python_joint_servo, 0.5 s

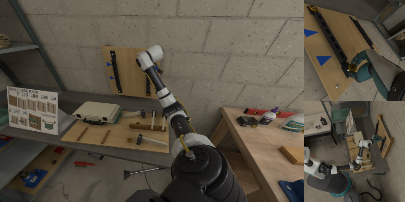R joints 50 50 90 21 -71 -95, 557 -645 450, 48 -88 -1, 76 42 -50, 21, tips 15 29 124, 23 66 126, 5 63 125, -10 42 56, -22 41 51. Torso joints 366. Base. Head -51 36. Camera 60 -75 632, 49 -63 -60, -78 -63 2
arm.servo_j([0.867, 0.866, 1.578, 0.363, -1.237, -1.658])
arm.gripper.move(0.021)
arm.move_thumb(0.015, 0.029, 0.124)
arm.move_index(0.023, 0.066, 0.126)
arm.move_middle(0.005, 0.063, 0.125)
arm.move_ring(-0.010, 0.042, 0.056)
arm.move_little(-0.022, 0.041, 0.051)
torso.move(0.366)
base.move(0.000, 0.000, 0.000)
head.move(-0.895, 0.620)

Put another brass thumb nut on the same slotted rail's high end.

arm.servo_j([0.899, 0.857, 1.538, 0.364, -1.228, -1.688])
arm.gripper.move(0.006)
arm.move_thumb(0.019, 0.066, 0.106)
arm.move_index(0.020, 0.043, 0.117)
arm.move_middle(0.005, 0.047, 0.117)
arm.move_little(-0.021, 0.041, 0.052)
head.move(-0.894, 0.620)
